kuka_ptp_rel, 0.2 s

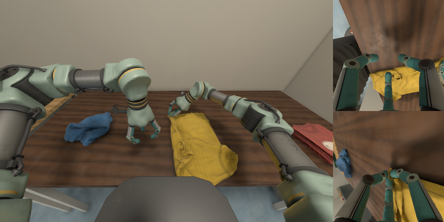R joints 81 22 -85 60 -85 71 -54, 644 -25 830, 7 66 -75, -44 -66 -61, 3, tips 0 -6 148, 9 7 146, -8 7 148. L joints 103 29 -87 120 -112 113 75, 388 89 939, 0 0 -100, 94 35 0, 52, tips 0 34 147, 30 -17 147, -29 -17 146. Torso joints 254. Base. Head 0 40. Camera 112 0 1299, 76 0 -65, 0 -100 0

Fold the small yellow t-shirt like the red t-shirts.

R: PTP_REL {A1 -2.23, A2 1.29, A3 2.75, A4 0.07, A5 2.61, A6 -0.66, A7 -5.09}
R: GRIP(46.8)
L: GRIP(51.7)
